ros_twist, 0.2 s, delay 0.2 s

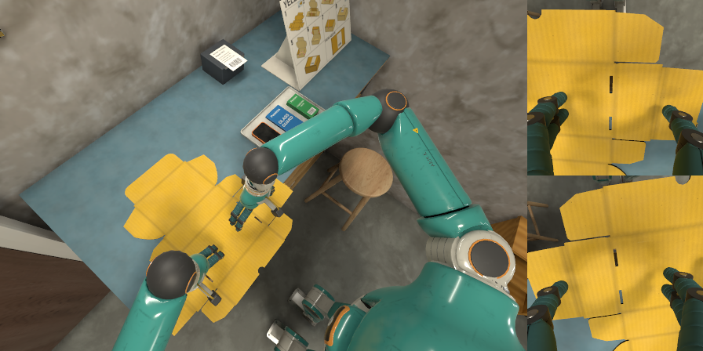R 480 -106 896, -4 4 -100, 9 100 4, 120, tips 0 -69 146, 12 68 147, -12 68 147. L 476 113 894, 0 -5 -100, 3 100 -5, 120, tips 0 69 146, 12 -68 147, -12 -68 147. Base. Camera 385 80 1552, 19 -39 -90, -78 -62 11

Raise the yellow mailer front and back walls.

right_twist: {linear: {x: 0.025, y: -0.031, z: 0.029}, angular: {x: 0.30, y: 0.28, z: -0.54}}
right_gripper: {position: 0.091}
right_thumb: {thumb_x: 0.000, thumb_y: 0.008, thumb_z: 0.000}
right_index: {index_x: 0.000, index_y: -0.040, index_z: -0.001}
right_middle: {middle_x: 0.000, middle_y: -0.036, middle_z: -0.001}
left_twist: {linear: {x: -0.085, y: 0.057, z: 0.005}, angular: {x: -0.68, y: 0.00, z: 0.01}}
left_gripper: {position: 0.092}
left_thumb: {thumb_x: 0.000, thumb_y: -0.013, thumb_z: 0.003}
left_index: {index_x: 0.000, index_y: 0.035, index_z: 0.003}
left_middle: {middle_x: 0.000, middle_y: 0.034, middle_z: 0.004}
cmd_vel: {linear: {x: 0.000, y: 0.000}, angular: {z: 0.00}}
